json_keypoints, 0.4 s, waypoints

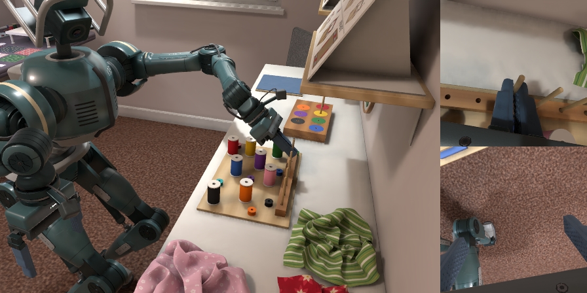R 336 -423 59, 0 0 -100, 0 -100 0, 110. L 675 68 81, 77 2 -64, 3 -100 0, 4. Base. Camera 793 -769 571, -31 81 -50, 93 37 3
{"right": {"points": [335.7, -423.1, 179.5, 335.9, -358.2, 59.5, 335.6, -488.2, 59.5]}, "left": {"points": [583.4, 65.8, 158.5, 675.5, 56.1, 81.3, 674.9, 79.9, 81.2]}, "base": [0.0, 0.0, 0.000]}

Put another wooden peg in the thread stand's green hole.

{"right": {"points": [335.9, -423.4, 179.6, 336.1, -358.5, 59.5, 335.8, -488.5, 59.6]}, "left": {"points": [587.1, 103.9, 196.6, 679.3, 97.1, 119.5, 678.6, 117.1, 119.5]}, "base": [0.2, -0.3, -0.001]}
